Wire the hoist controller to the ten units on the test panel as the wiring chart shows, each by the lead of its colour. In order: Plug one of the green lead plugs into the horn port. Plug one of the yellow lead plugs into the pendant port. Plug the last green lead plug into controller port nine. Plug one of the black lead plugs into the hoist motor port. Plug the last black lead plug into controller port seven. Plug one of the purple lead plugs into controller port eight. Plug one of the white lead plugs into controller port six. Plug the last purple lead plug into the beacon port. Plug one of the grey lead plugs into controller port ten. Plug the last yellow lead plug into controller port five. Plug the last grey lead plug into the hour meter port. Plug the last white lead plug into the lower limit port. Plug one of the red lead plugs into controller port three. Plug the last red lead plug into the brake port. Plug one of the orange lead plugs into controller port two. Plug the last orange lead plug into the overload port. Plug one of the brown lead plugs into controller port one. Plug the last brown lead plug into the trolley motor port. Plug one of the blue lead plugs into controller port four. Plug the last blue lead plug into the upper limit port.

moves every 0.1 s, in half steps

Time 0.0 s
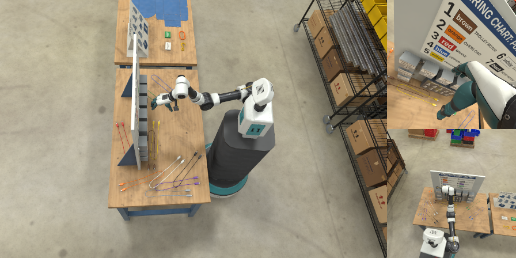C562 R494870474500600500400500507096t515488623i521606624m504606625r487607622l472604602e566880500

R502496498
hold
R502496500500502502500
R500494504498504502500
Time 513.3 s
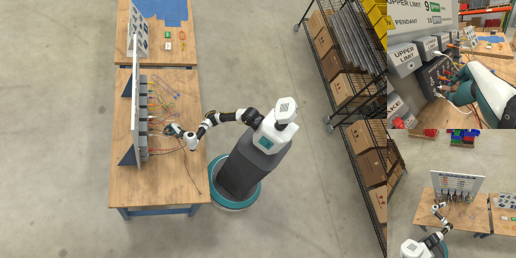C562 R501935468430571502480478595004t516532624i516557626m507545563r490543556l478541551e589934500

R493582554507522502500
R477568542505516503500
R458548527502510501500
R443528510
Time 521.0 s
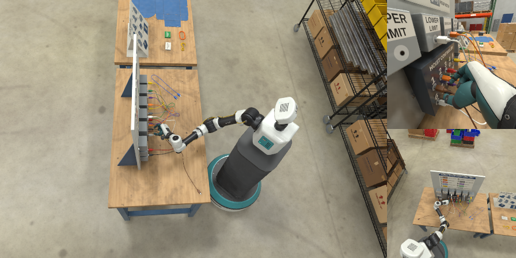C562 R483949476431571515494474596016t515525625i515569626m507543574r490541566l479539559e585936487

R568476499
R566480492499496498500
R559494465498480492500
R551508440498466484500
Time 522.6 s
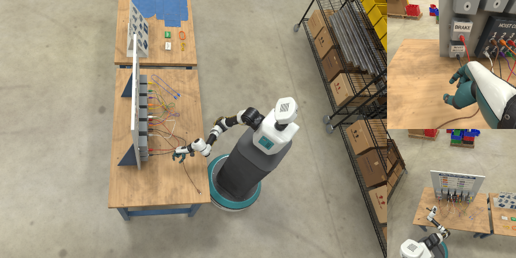C562 R527961422483587453405499532017t515525625i515569626m507544574r490541566l478539560e608948494

R556522426491448492500
R556522428490448493500
R557520430488448493500
R561522431488448493500
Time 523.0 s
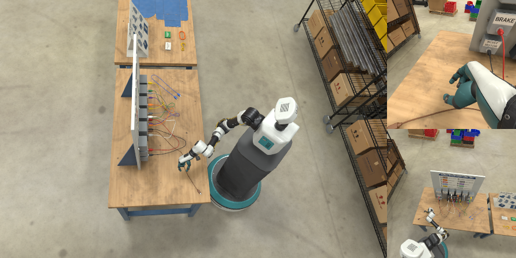C562 R539966406507583445400505495017t515525625i515569626m507544574r490541566l478539560e612950491

R562522432486450496500
R564522434484448496500
R565520436483450499500
R564522440483452499500
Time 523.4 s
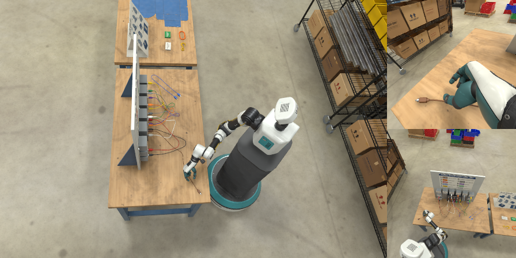C562 R551970394527578444407505463017t515525625i515569626m507544574r490541566l478539560e616952487

R558524448485458498500
R547530460487466499500
R529542477492480500500
R512546492
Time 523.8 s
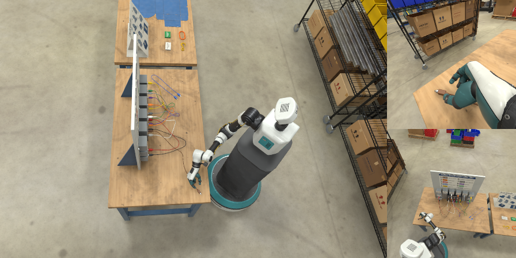C562 R563977384542572446421500438017t515525625i515569626m507544574r490541566l478539560e618954482

R504530499
hold
hold
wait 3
R499498498
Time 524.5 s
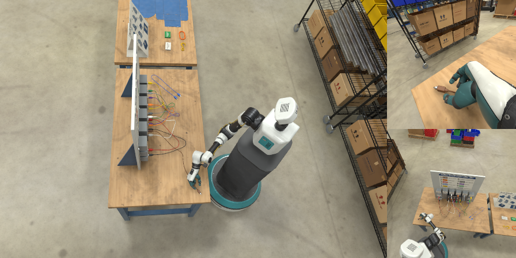C562 R563981384543572446421500438017t515525625i515569626m507544574r490541566l478539560e619954482

hold
R501498498
hold
hold
R505504495498498501500
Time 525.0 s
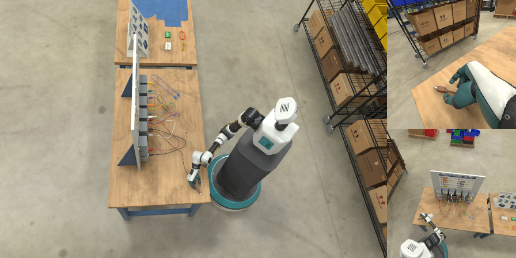C562 R563981384543572446421500438017t515525625i515569626m507544574r490541566l478539560e619954481

R507510488498496501500
R510514483
R512516482
R512516484
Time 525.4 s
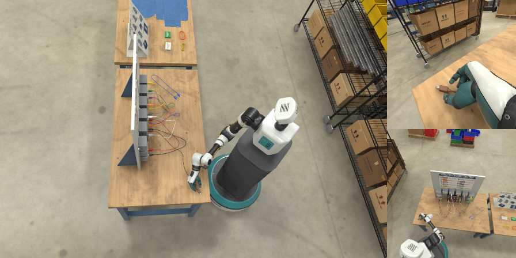C562 R564984381544572446422500437017t515525625i515569626m507544574r490541566l478539560e621955478

R513514486
R509510489500500500500
R507508490
hold
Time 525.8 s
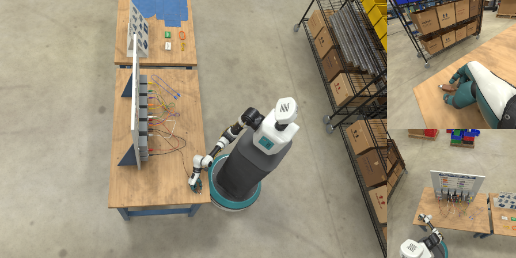C562 R566988378544572446423500437017t515525625i515569626m507544574r490541566l478539560e623955475

hold
hold
Rt500506500i500494500
R502498499
Rt500505500i500494500
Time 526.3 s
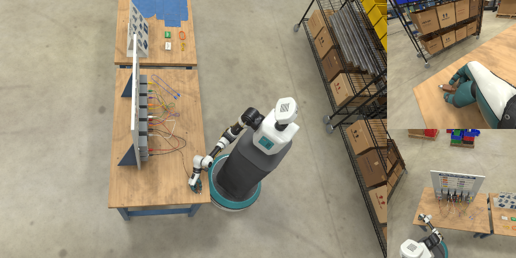C562 R567988378544572446423500437010t515529625i515565626m507544574r490541566l478539560e623955475

Rt500505500i501494500
Rt500505500i501494500
Rt500505500i501494500
Rt500503499i500496499
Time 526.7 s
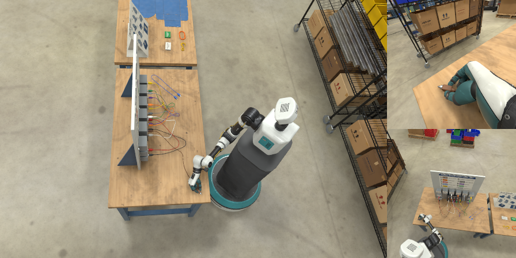C562 R567988378544572446423500437004t515533625i516560626m507544574r490541566l478539560e623955475

Rt500508497i501491497m500500498r500500498l500500499
Rt501513495i502486494m500500497r500500497l501500497
Rt502515495i503486495m500500497
Rt502516495i503486495m500500497r500500497l501501497
